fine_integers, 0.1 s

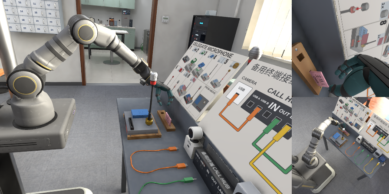R 598 50 899, 1 -59 -80, 98 -14 11, 23, tips 13 21 105, 20 57 106, 6 58 105. Base. Camera 331 -649 1266, 22 88 -42, 98 -20 8
59774,4968,89923,19868,16722,-5439,2344,1286,2147,10478,1959,5732,10582,552,5771,10528,0,0,0

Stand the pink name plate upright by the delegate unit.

61136,5422,88445,18213,17819,-6718,2331,1239,2118,10500,1959,5751,10586,548,5719,10540,-1,0,0
